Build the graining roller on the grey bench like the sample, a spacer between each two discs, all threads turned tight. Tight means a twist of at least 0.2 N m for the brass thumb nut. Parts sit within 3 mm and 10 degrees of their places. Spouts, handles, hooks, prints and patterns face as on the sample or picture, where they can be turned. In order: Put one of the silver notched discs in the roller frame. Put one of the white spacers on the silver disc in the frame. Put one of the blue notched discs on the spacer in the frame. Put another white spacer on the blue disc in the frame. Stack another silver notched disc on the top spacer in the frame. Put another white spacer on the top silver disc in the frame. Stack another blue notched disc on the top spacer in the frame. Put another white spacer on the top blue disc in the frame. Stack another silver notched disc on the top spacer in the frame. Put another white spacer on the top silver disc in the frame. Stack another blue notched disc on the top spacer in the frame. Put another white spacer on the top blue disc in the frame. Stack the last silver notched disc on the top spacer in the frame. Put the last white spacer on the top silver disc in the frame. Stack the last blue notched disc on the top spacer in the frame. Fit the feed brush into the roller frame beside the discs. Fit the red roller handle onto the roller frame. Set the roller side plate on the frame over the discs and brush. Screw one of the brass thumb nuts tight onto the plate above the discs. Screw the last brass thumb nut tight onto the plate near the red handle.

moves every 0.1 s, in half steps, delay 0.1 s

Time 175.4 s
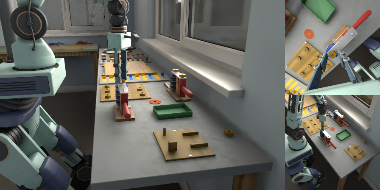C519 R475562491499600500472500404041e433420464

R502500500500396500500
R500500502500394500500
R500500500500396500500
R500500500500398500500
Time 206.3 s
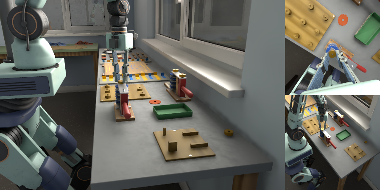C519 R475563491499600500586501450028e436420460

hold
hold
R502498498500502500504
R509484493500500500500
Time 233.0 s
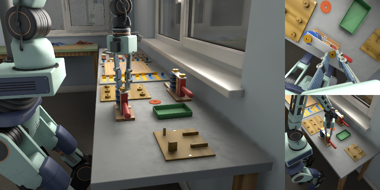C519 R479562465499600500585501448027e434419451

R500500500498604500500
R500500500498604500500
R500500500498606500500
R500500500498606500500
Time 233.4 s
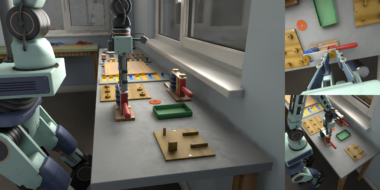C519 R479562465499600500523500403027e433419454

R500500500498608500500
R500500500498608500500
R500500500498606500500
R500500498498604500500
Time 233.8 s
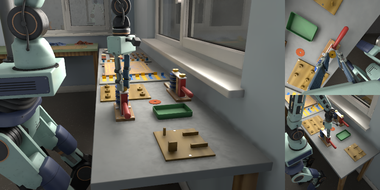C519 R479562465499600500446500416027e432419456

R500500498498606502500
R500500498498606502500
R500500498498604502500
R500500498498606502500
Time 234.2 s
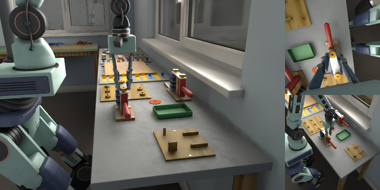C519 R479562465500600500401500488027e432419459

R500500498498604502500
R500500498498606502500
R500500498500608502500
R500500498500600502500
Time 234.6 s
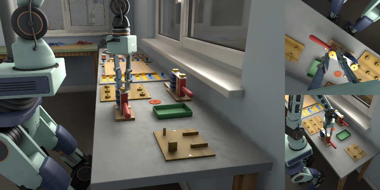C519 R479563465500600500422500562027e431419462

R500500498500560502500
R500500498500522502500
hold
hold
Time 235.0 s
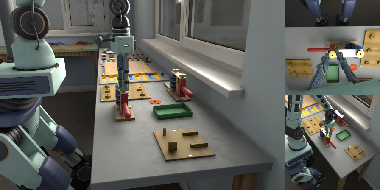C519 R479563465500600500460500592027e431419464

R500500498500500502512
hold
R500500498500498502500
hold
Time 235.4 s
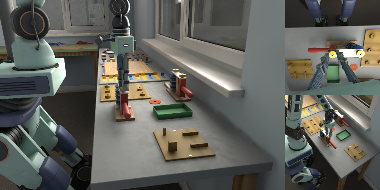C519 R479562465500600500460500592034e431419464

R498500502500492500503
R500500502500456500500
R500500500500418500500
R500500500500400502500
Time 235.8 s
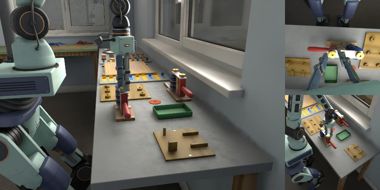C519 R479563465499600500454500589042e431419464

R500500500500396502500
R500500500502394500500
R500500500502396500500
R500500500500396500500
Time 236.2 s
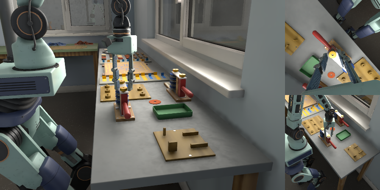C519 R479563465499600500403499524042e432419461

R502500500500396500500
R500500500500396500500
R500500500502396500500
R500500500502394500500
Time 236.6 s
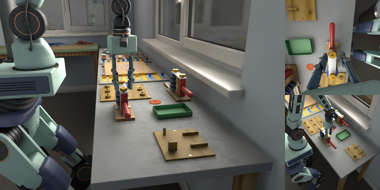C519 R479563465499600499414499449042e432419458

R500500500500396500500
R500500500500398500500
R500500500500394500500
R500500498500396500500
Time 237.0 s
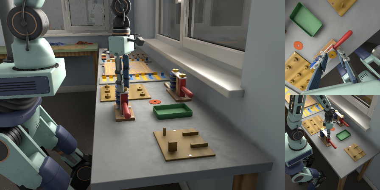C519 R479563465499600500466499406042e433419456

R500500500500396500500
R500500500500396502500
R500500500500396502500
R500500500500396500500
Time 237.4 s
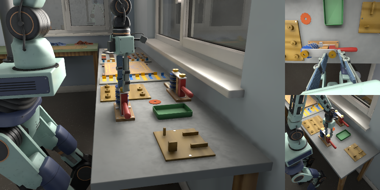C519 R479563465499600500552500414042e433419453

R500500500500396500500
R500500500502396500500e504502478
R500500500502396500500
R500500498500396500500
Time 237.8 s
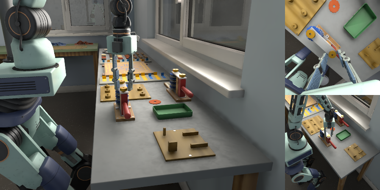C519 R479563465499600500597501475042e434419450

R500500500500396500500
R500500500500394500500
R500500500500396500500
R500500500500396500500
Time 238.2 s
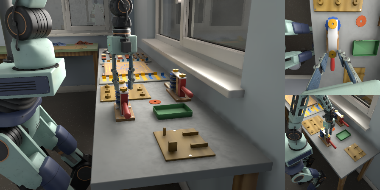C519 R479563465499600500586501551042e435419446

R500500500500402500500
R500500500500438500500
hold
hold
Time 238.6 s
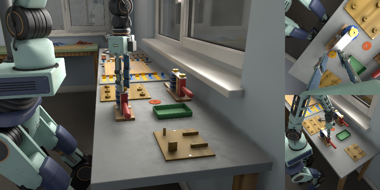C519 R479563465499600499539501592042e436420443

hold
R500500500500500500476
R500500500500508500500
R500500500500544500500
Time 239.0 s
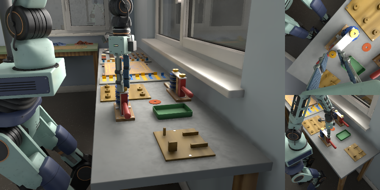C519 R479563465499600499536501593039e436420442

R500500500500584500500
R500500500500602500500
R500500500500602500500
R500500500500604500500
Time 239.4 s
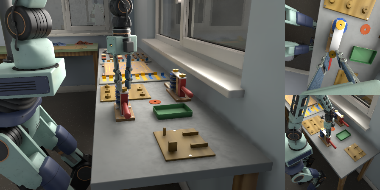C519 R479563465499600500583501556027e435420445

R500500500500606500500
R500500500498606500500
R500500500498604500500
R500500500498602500500
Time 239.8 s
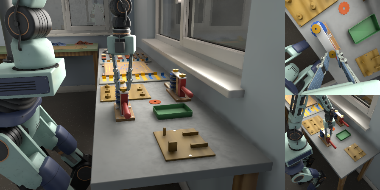C519 R479563465499600500598501480027e434419449

R500500500498598500500
R500500500500474500500
hold
hold
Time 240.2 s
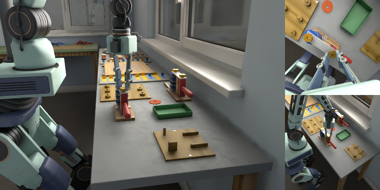C519 R479563465499600500592501460027e434419451

hold
hold
R500500500500514500500
R500500500500526500500
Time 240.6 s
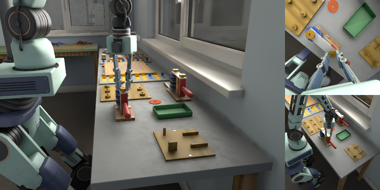C519 R479563465499600500593501462027e434419450

R500500500500520500500
R500500500500508500500
hold
hold
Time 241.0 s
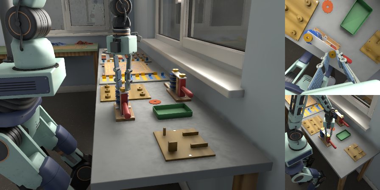C519 R479563465499600500587501451027e434419451

R500500500500514500500
R500500500500526500500
R500500500500520500500
hold
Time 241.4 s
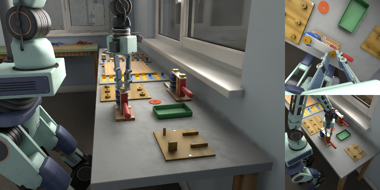C519 R479563465499600500581501442027e434419451

hold
R500500500500544500500
R500500500500590500500
R500500500500606500500
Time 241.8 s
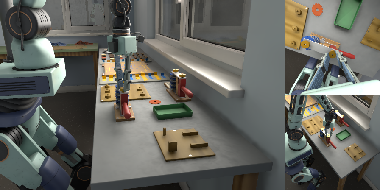C519 R479563465499600500565501424027e434419452

R500500500500610500500
R500500500500610500500
R500500500500610502500
R500500498500608502500
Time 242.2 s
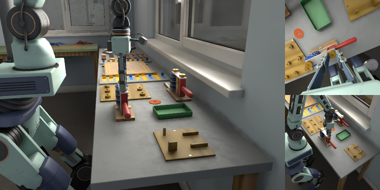C519 R479563465499600500490500400027e433419455

R500500498500610502500
R500500498500608502500
R500500498500610502500
R500500498500608502500
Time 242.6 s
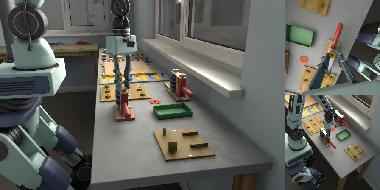C519 R479563465500600500427500432027e432419457

R500500498500606502500
R500500498500608502500
R500500498500610502500
R500500498500608502500
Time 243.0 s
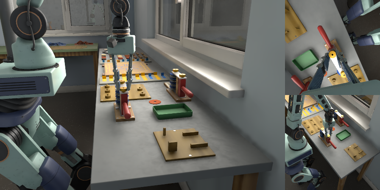C519 R479563465500600500401500516027e432419461

R498500498500608502500
R498500498500606502500
R498500498500602502500
R498500498500564502500
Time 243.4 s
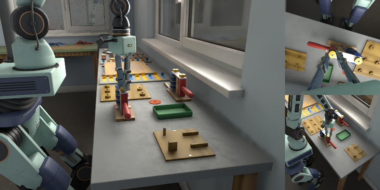C519 R479563465500600500436500576027e431419464

hold
hold
R498500498
R498500498502500502512
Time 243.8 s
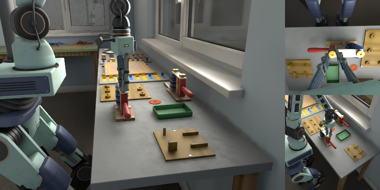C519 R479563465500600500460500592027e431419465

hold
R498500498500498500500
R500500500
R500500500500492500503
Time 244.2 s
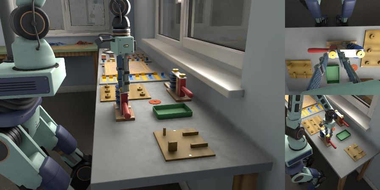C519 R479563465499600500460500591039e431419465

R500500500500456502500
R500500500500416500500
R500500500500400500500
R500500500500396500500
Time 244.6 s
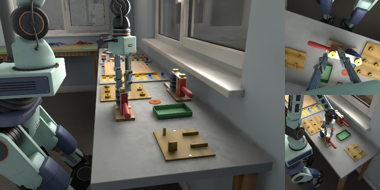C519 R479563465499600500433499574042e432419464

R502500502502396500500
R500500500502396500500
R500500500500394500500
R500500500500398500500
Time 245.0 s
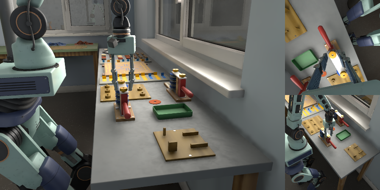C519 R479563465499600500400499495042e432419461

R502500500500396500500
R500500500500394500500
R500500500500396500500
R500500500502394500500
